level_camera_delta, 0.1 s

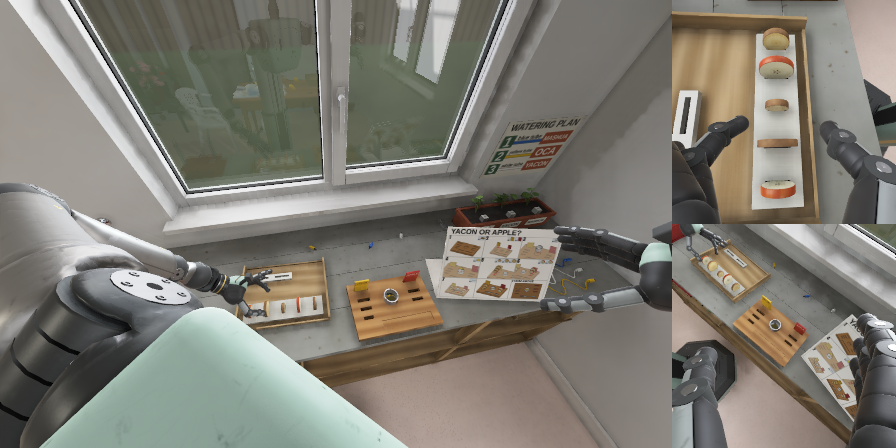R 398 341 216, -51 66 55, 59 -20 78, 126, tips 0 -75 145, 23 74 147, 0 74 147, -23 74 147. L -252 750 350, 66 75 2, 5 -1 -100, 67, tips 0 43 145, 23 -102 129, 0 -41 147, -23 -100 132. Base. Head 31 46. Camera 1636, 0 72 69, 100 0 0

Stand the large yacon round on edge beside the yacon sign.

R500500501500500500500 L488517498500490497499t500500500i500500500m500500500r500496496 B500500500
